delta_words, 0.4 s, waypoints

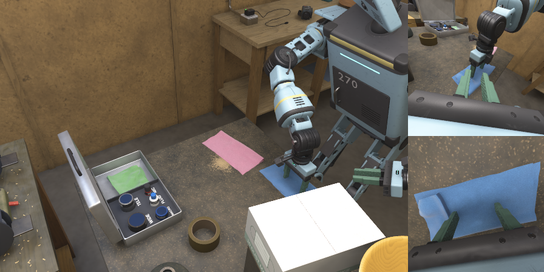R 328 910 809, 0 100 1, -50 -1 86, 76. L 478 760 705, -85 32 43, 45 0 89, 22. Base. Camera 930, 0 65 76, 100 0 0

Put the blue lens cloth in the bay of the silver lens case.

R down 8
